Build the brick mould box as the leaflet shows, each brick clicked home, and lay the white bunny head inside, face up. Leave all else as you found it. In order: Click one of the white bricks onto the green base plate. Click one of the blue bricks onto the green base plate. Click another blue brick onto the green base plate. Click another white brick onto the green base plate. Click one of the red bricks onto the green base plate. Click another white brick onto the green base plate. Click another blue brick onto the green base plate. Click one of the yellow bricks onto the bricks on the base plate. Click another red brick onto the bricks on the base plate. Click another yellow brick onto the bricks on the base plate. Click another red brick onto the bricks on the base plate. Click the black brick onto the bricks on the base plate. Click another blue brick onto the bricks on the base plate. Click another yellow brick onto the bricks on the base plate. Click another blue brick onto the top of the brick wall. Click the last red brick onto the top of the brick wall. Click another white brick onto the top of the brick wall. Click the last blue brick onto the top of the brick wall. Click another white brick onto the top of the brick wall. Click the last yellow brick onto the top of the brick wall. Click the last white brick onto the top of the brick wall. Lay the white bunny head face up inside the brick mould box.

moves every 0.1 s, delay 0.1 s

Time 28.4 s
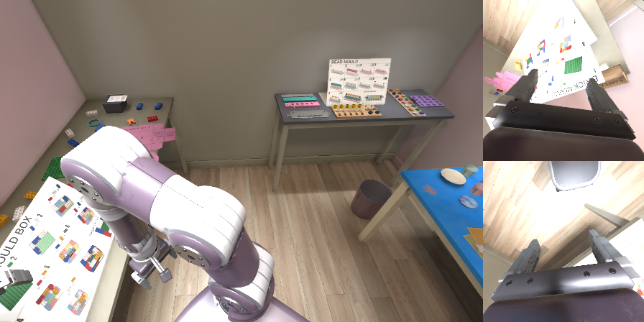C546 R437683313500600500446500416094e454558307 L365643287474591533422500437094e420545234 E443546

B497428550
B496429550
B496431549
B497432547
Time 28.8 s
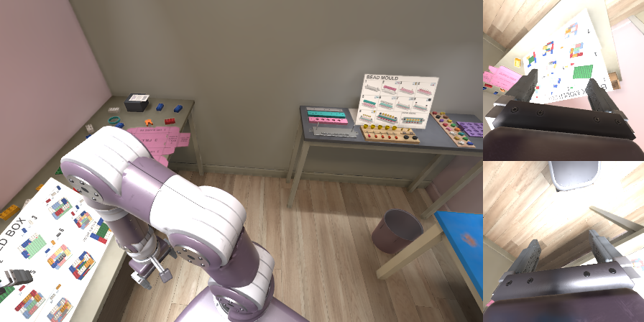C546 R438683313500600500446500416094e454558307 L365643287474591533422500437094e420545234 E443546

B497434546
B497436545
B497439543
B497441542
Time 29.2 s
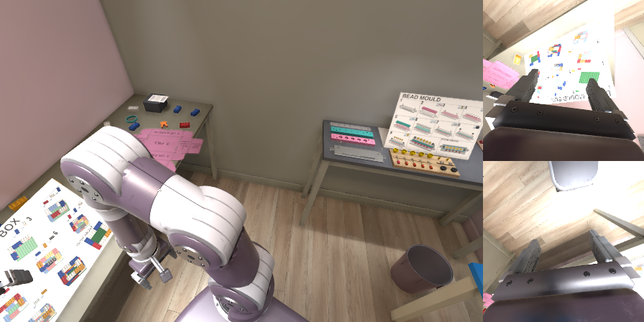C546 R437683313500600500446500416094e454558306 L365643287474591533422500437094e420545234 E443546

B497444540
B497446538
B497449535
L500499499 B497452533
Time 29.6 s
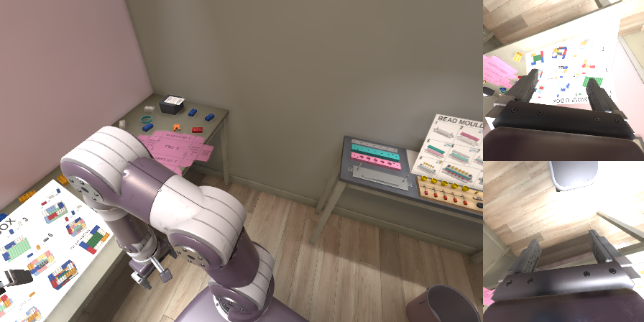C546 R437683313500600500446500416094e454558306 L365643287474591533422500437094e420545234 E443546

B498456531
B498459529
B497462527
B497466524
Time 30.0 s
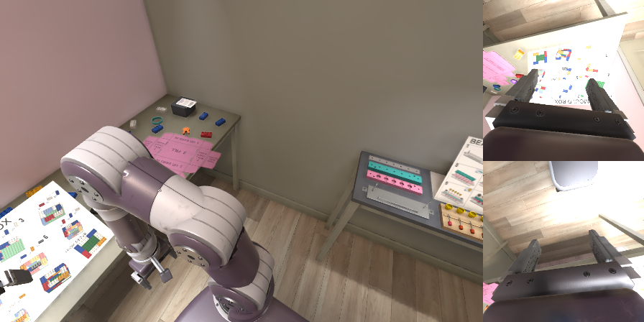C546 R437683313500600500446500416094e454558306 L364643287474591533422500437094e420545234 E443546

B498470521
B498473519
B498477517
B499480514
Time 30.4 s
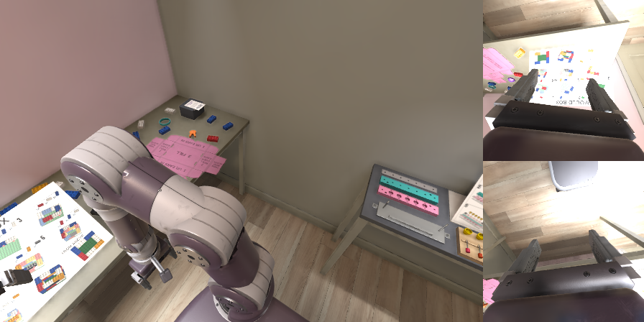C546 R438683313500600500446500416094e454558306 L364642287474591533422500437094e420545234 E443546

B499484511
B499489508
B499493505
hold
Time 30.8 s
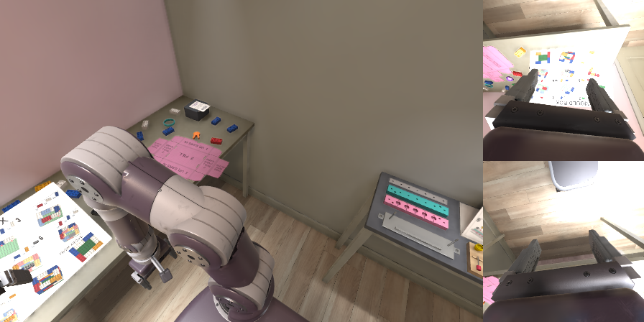C546 R438683313500600500446500416094e454558306 L365643287474591533422500437094e420545233 E443546

hold
hold
hold
hold
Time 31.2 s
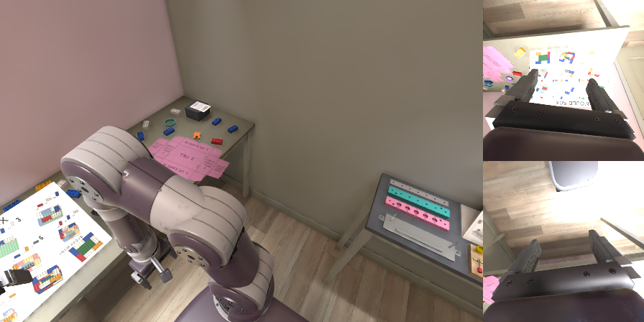C546 R438683313500600500446500416094e454558307 L365643287474591533422500437094e420545234 E443546

hold
E510503
E534510
E568520
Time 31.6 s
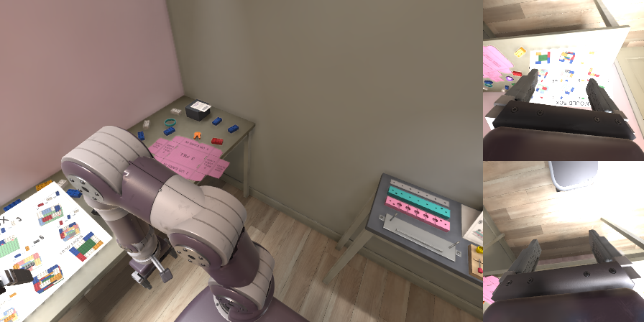C546 R438683313500600500445500416094e455558307 L365643288474591533422500438094e420544235 E443546

E600530
E624537
E636541
E634540
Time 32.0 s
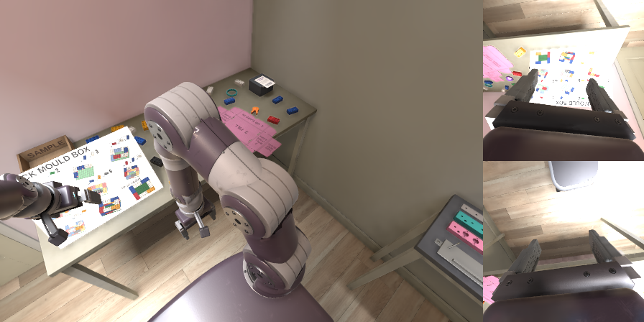C552 R471681331500600500419500442094e485556319 L394641334488591540405500470094e426543264 E464552

E619536
E591527
E554516
hold
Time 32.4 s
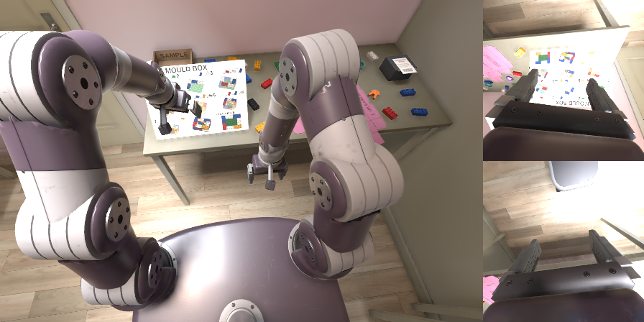C562 R528679333500600500400500494094e533554316 L465638378511591540403500526094e454540301 E497562

hold
hold
hold
hold
hold
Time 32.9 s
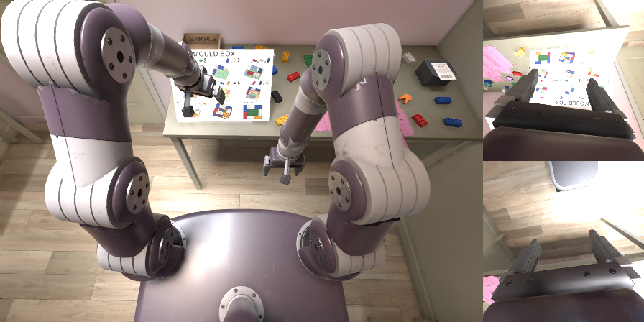C563 R533678332500600500400500500094e537553315 L472638379513591540405500531094e458540304 E500563

hold
B503498500
B509496500
B516492500
B522489499
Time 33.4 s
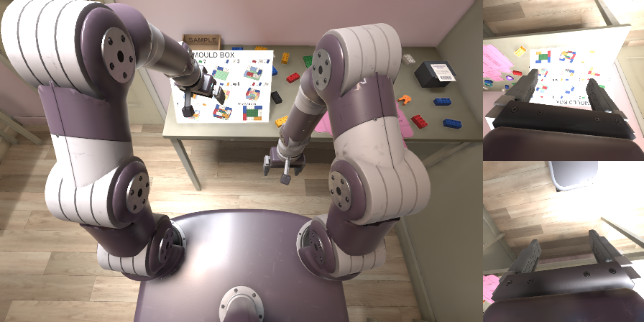C563 R533678333500600501400500500094e537553315 L472638380513591540405500531094e458540304 E500563

B528486499
B534483500
B540480500
B544478499
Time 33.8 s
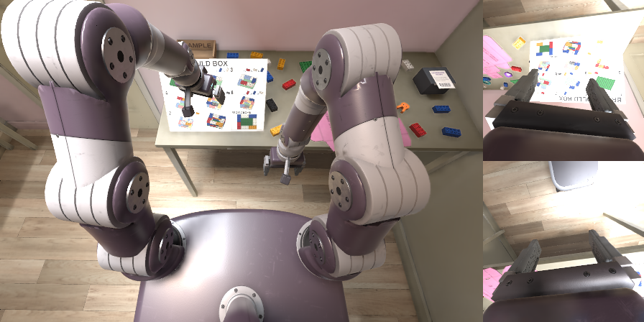C563 R533678332500600500400500500094e536553313 L472638380513591540405500531094e457540302 E500563

B548476499
B553474499
B557472499
B559471499
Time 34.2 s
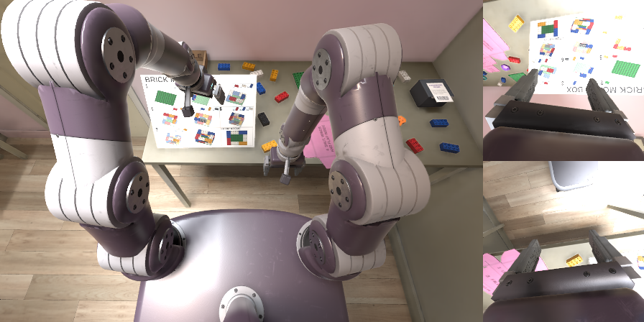C563 R533678332500600500400500500094e536553312 L472638380513591540405500531094e456540301 E500563

B561470499
B563469499
B564468499
B564468499
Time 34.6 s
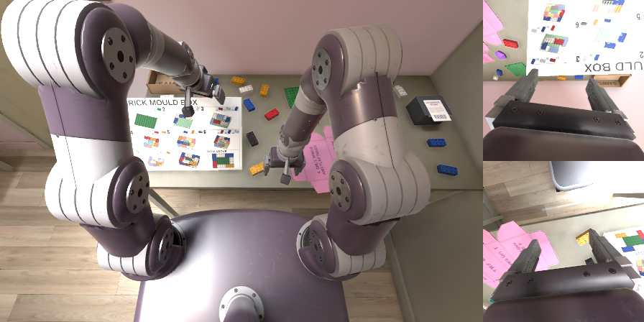C563 R533678332500600500400500500094e535553311 L472638380513591540405500531094e456540300 E500563

B564468499
B562469499
B561470499
B558471499
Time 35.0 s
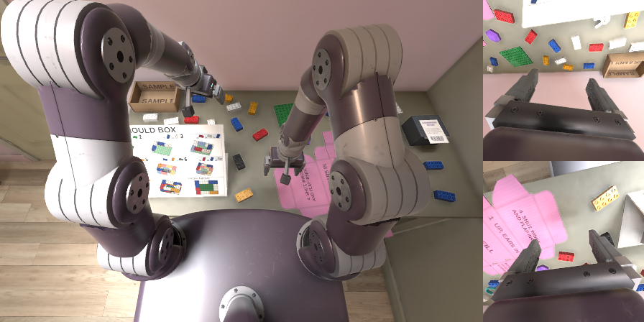C563 R533678332500600500400500500094e535553311 L472638379513591540405500531094e456540300 E500563

B555472499
B552474499
B548476499
B543479499
